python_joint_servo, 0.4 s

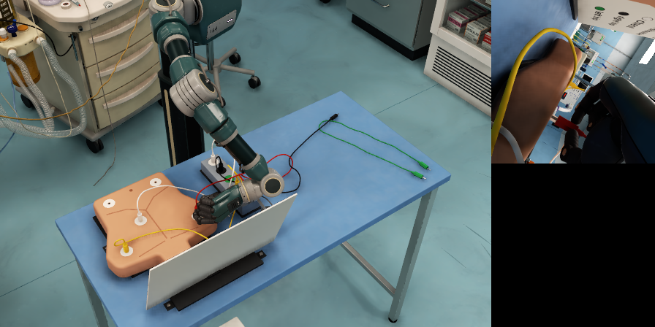R joints 86 34 -140 62 -107 111 -113, 435 -462 93, -91 -36 -22, 37 -93 -4, 1, tips 18 35 106, 19 57 107, 7 46 62, -10 43 56, -22 42 51. Torso joints 771. Base. Camera 1288 -1212 1340, -48 54 -69, 76 66 -1
arm.servo_j([1.494, 0.600, -2.440, 1.086, -1.871, 1.935, -1.977])
arm.gripper.move(0.001)
arm.move_thumb(0.018, 0.035, 0.106)
arm.move_index(0.019, 0.057, 0.107)
arm.move_middle(0.007, 0.046, 0.062)
arm.move_ring(-0.010, 0.043, 0.056)
arm.move_little(-0.022, 0.042, 0.051)
torso.move(0.771)
base.move(0.000, 0.000, 0.000)

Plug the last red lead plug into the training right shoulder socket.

arm.servo_j([1.493, 0.600, -2.440, 1.085, -1.870, 1.932, -1.978])
arm.gripper.move(0.000)
arm.move_thumb(0.021, 0.057, 0.092)
arm.move_index(0.024, 0.037, 0.091)
arm.move_ring(-0.011, 0.043, 0.055)
